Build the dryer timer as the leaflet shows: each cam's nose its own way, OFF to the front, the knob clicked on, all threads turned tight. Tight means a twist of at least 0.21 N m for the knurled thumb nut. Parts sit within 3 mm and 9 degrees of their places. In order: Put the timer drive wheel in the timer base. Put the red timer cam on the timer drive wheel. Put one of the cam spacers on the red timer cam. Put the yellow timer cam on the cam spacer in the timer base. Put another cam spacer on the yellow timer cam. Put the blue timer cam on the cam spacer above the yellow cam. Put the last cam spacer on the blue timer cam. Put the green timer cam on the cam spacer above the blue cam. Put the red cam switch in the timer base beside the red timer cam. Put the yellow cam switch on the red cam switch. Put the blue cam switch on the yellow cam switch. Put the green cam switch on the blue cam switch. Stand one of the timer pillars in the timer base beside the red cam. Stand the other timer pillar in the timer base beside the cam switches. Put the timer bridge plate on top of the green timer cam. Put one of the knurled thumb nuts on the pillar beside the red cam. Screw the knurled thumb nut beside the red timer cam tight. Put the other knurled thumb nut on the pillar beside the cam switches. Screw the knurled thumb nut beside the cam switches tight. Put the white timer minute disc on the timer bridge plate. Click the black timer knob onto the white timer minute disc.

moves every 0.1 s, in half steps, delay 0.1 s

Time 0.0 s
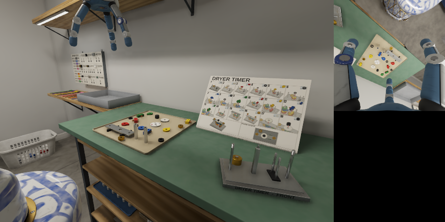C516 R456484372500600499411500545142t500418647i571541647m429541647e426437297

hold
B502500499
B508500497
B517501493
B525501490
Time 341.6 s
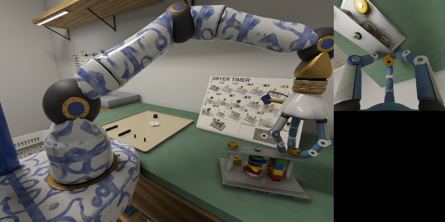C516 R584552342500600499600500507036t500473646i522513647m478513647e509472369

R498500498498384500500
R498498498498384500500
R498498498500382500500e498484476
R500500498500382500500
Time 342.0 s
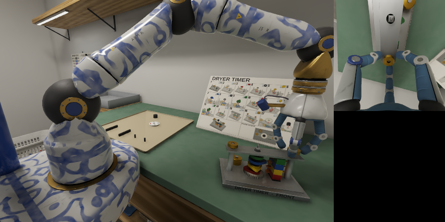C516 R583553341500600499557500582036t500473646i522513647m478513647e508467363

R500500498498382500500
R500498496498384500500
R500498496500384500500
R502500498500384500500e502492476
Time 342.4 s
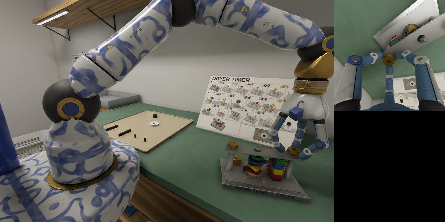C516 R583553340500600500460500592036t500473646i522513647m478513647e507463355

R502498498498384500500
R502500500498392500500t500502501i497498500m502498500
R502500498500432500500t500504501i495497500m504497500
Rt500504500m504497500
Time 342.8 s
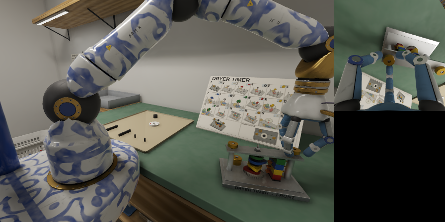C516 R584553340500600499410500544034t500474647i521512647m479513647e507462352

Rt500506500i495497500m502499500
R498500500500500500500t500506500i495497500m500500499
R500500500t500505500i495497500
Rt500501499i498499499m502499499
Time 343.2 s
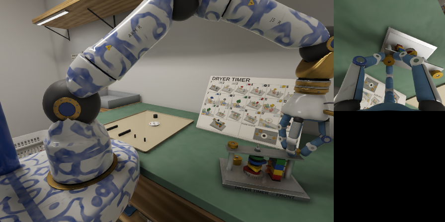C516 R584553340500600499408500540025t500481647i516509647m479512647e507462351

R500500500500510500500t500504497i494496496m508495497
R498500502500550500500t500506497i492495495m510494496
R498500502500594500500t500507497i491495495m511494496
R498500502502614500500t500508497i489495495m510493496e499510532
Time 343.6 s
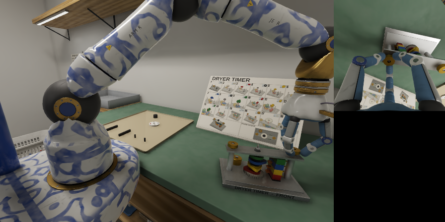C516 R584553340500600499422500562023t500481646i515508646m481511646e507462352

R498500502502618500500t500509496i487495494m511492495
R498498502500616500500t500510496i486494493m512492494
R498500502500618500500t500511496m513492494
R498500504500616500500e503516530
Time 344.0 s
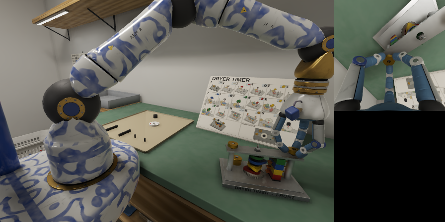C516 R583553341500600500499500600022t500481646i515508646m481511646e507465358

R500498504500618500500
R500500504502618500500t500510495i487493493m513491493
R502500504502616500500e506520528
R502500502502616500500
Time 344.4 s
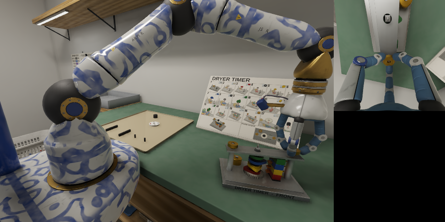C516 R583553341500600500585500553022t500482646i514509646m481511646e508469366

R502500502500616500500
R502500502500618500500e506526524
R502500502502618500500
R502500500502618500500
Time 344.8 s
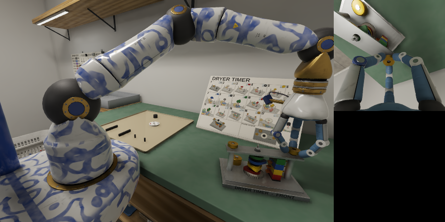C516 R584553341500600499594500467022t500482646i514509646m481511646e509474371

R502500500502616500500e506526522
R502500500500616500500
R502500500500616500500
R500500498500618500500
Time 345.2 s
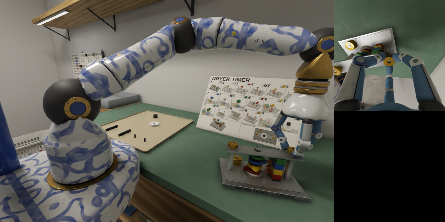C516 R584553341500600499545499411022t500482646i514509646m481511646e511478374

R500500498502620500500i488491493e506524514
R500500498502618500500
R500500498500616500500
R498500500500618500500e504524514
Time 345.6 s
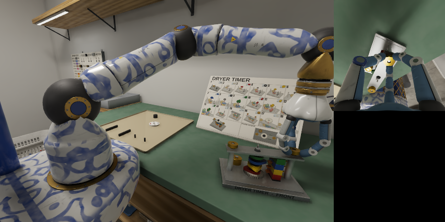C516 R584553341500600500457500410022t500482646i515508646m481511646e512483377

R498500500500616500500
R498500500500618500500
R498500498500610500500t500508497i489494495m509493496e504520510
R498500500500568500500t500503499i496498498m503497499
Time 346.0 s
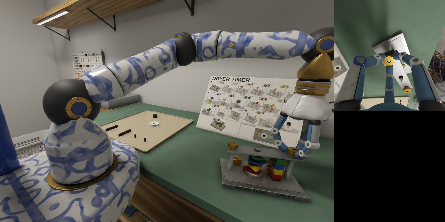C516 R584553340500600499403500476022t500482646i515508646m482511646e513488379

R500500500500522500500t500499500i500501500m499500500
Ri501501500m499501500
R500500500500492500500t500498500i501501500m498501500
R500500500500450500500t500498500i502501500m498501500
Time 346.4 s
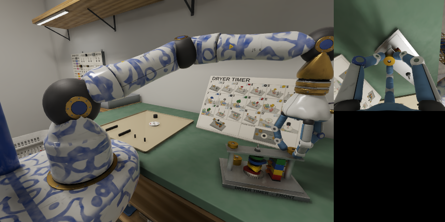C516 R584553340500600499400500495026t500480646i517509647m481512646e513489380

R502500500500406500500t500496500i503502500m496502500e498486492
R502500502500386500500i503502500m498501500
R502500502500382500500i504503500m499500500
R502498502498382500500t500498500e496480490
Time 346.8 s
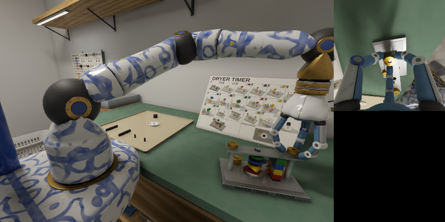C516 R584553341500600500435500424033t500476646i521511647m478514646e512485378

R500498502498382500500m500499500
R500500504500382500500e494480490
R500498502500384500500
R498498502500382500500
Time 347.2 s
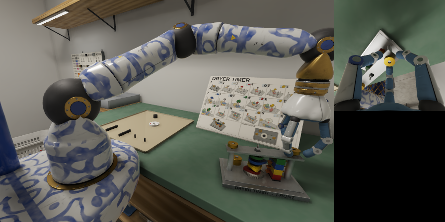C516 R585553341500600499508499400036t500475646i523513647m478513646e512482376

R498500502500384500500e494478486
R498500500500382500500
R498498500500382500500
R496498500500382500500e494478484
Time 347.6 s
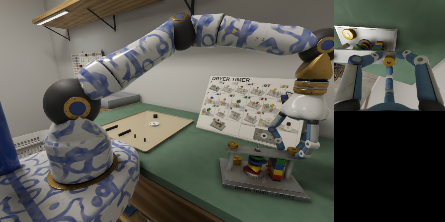C516 R584553342500600500583500444036t500475646i523513647m478513646e510476373

R496500500500384500500
R498500500500384500500
R498498498498384500500
R498498498498382500500e496482480
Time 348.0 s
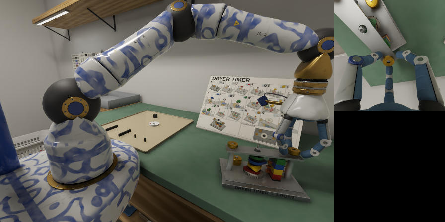C516 R584553341500600500596500529036t500475646i523513647m478513646e509471368

R498500498500382500500
R498500498500382500500
R498498496498382500500
R500498498498384500500e498488476
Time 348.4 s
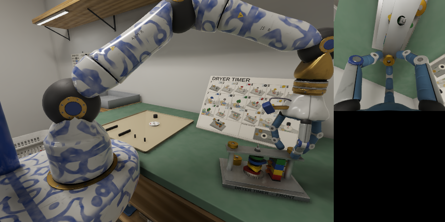C516 R583553341500600499525501597036t500475646i523513647m478513646e508466361

R502500498500384500500
R502500496500382500500
R500498496498384500500e500490476
R502498498498384500500
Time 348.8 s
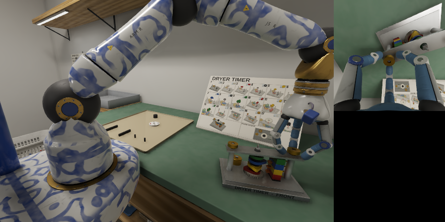C516 R583553340500600500450500586036t500475646i523513647m478513646e508464356

R502500500500392500500t500502500i497498499m502499500
R502500498500434500500t500505500i495497499m504498500
R500498500500478500500i495497500
Rt500505500i496498500m504498500
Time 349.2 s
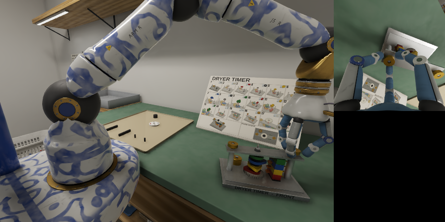C516 R584553340500600499408500540030t500478646i520511646m480512646e508462351

Rt500505500i496498500m499500500
Rt500505500i495498500
Rt500499500i496498500
R498500500500508500500t500503498i496498498m505497498
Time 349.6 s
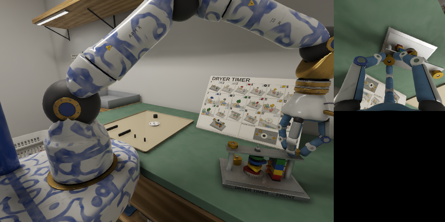C516 R584553340500600499408500540025t500482647i516509647m479512647e508462351

R498502502500550500500t500507496i492495495m510494496
R498502502502594500500t500507497i494496496m509495497
R498500502502612500500t500507497i492496496m508495497
R498500502500616500500t500508497i490496495m509494496
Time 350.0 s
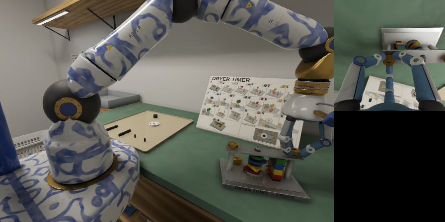C516 R583553340500600500437500578022t500482646i516508646m482511646e507463353

R498500504500616500500t500509496i489495494m510493495
R500500504500618500500t500510496i488495494m512492494e503514532
R500500504500618500500t500511495i488495494m512491494
R500500504500618500500
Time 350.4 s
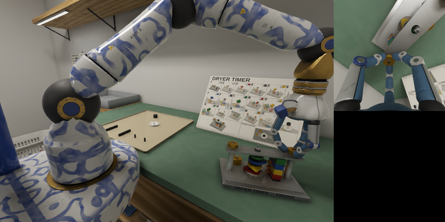C516 R583553341500600499522501598021t500482646i515507646m482511646e507465359

R502500502502618500500e505520530
R502500502502616500500
R502500502500616500500
R502500502502618500500
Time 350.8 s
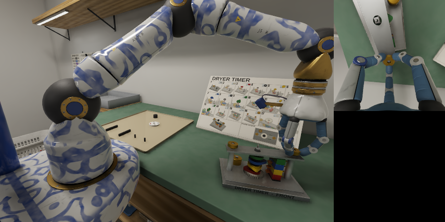C516 R583553341500600499590500544021t500482646i515508646m481510646e508469365

R502500502502616500500e506526524
R502500502500618500500
R504500500500618500500
R502500500502618500500
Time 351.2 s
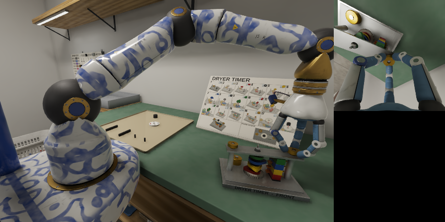C516 R584553342500600499585500447021t500483646i514508646m481511646e510475371

R502500498502618500500e506524520
R502500498500618500500
R500500498500616500500
R500500498500616500500e504524516
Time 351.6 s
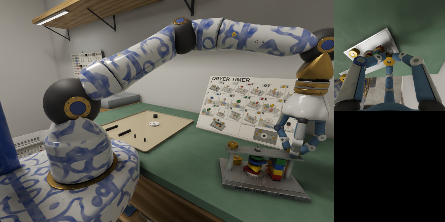C516 R585553341500600499512500401021t500483646i515508646m481511646e511480375

R500500498500618500500t500509496i488493494m513490493
R498500498500616500500
R498500498500618500500e504524514
R498500498500618500500
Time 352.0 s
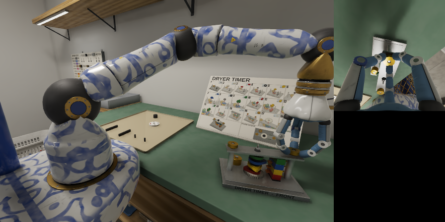C516 R584553340499600499430499428021t500483646i515507646m482511646e512485378

R498502500500618498500
R496500500500608498500t500507497i490496496m509492496e502520512
R498500500500568500500t500502499i497499499m503497499
R500502502500524500500t500500499i500501500m500501500
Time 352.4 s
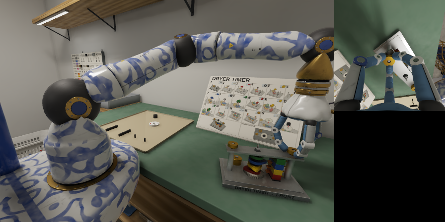C516 R584553340500600499400500491022t500482646i516507646m482511646e513488380

Rt500499500i501501500m499501500
R500500500500492500500t500498500i501501500m498501500
R500500500500450500500t500498500i501501500m497501500
R500500500500406500500t500495500i504503499m496502500e500486492
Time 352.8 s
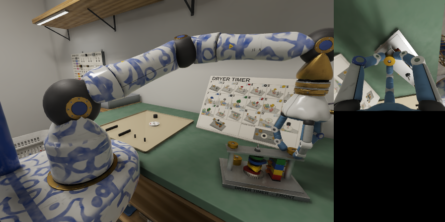C516 R584553340500600499402500480027t500480646i518509647m480512646e513488380

R502500502500386500500t500495500i504503500m497501500
R502500502500382500500i504503500m499500500
R502498502500382500500e496478488
R502498502498384500500t500499500
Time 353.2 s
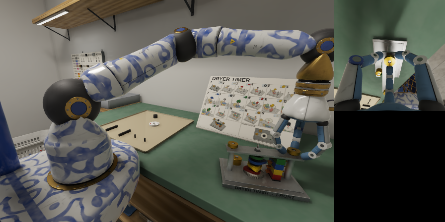C516 R584553341500600500454500411035t500475646i522512646m478513646e512484377

R500498502498384500500i500501500
R498500502500384500500e494480488
R498500502500384500500
R498498502500384500500
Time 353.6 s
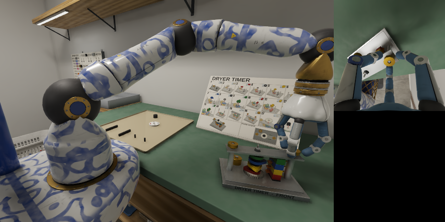C516 R584553341500600499540499408035t500474646i522513646m478513646e511479374

R498498502500382500500e494476484
R498498500500382500500
R498500500498384500500
R496500498498382500500e494480482
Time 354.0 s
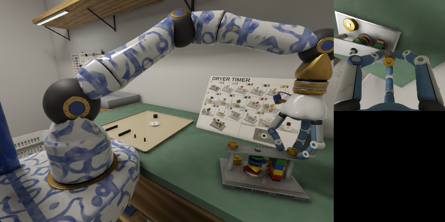C516 R584553342500600500593500463035t500474646i522513646m478513646e510475371

R496498500500382500500
R498498500500384500500
R498500498500384500500
R498500498498384500500e498484478
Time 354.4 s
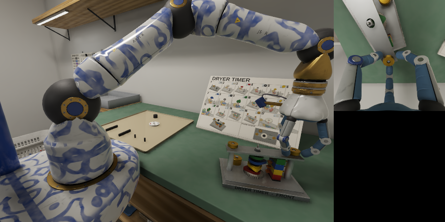C516 R583553341500600500586500550035t500474646i522513646m478513646e508469366

R498498498498384500500
R498498496498384500500
R500498496500382500500
R502500498500382500500e500490476
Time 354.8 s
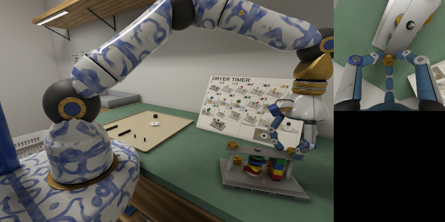C516 R583553341500600499515501599035t500474646i522513646m478513646e508465360

R502500498498382500500
R502500498498392500500t500502500i498499500m502499500
R500498498500434500500t500504500i496498500m503498500
R500498498500478500500m503498500
